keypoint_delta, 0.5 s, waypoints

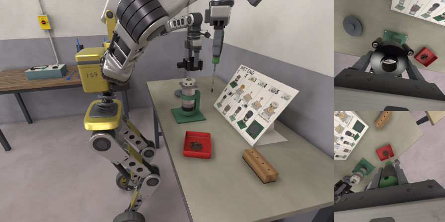R 156 115 590, 0 100 0, -34 -1 -94, 32. L 136 256 990, 0 100 0, 21 0 -98, 88. Base. Camera 565, -1 49 87, 100 2 0

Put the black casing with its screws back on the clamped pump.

R500500500496500491503500509 L478517457498499508503500489
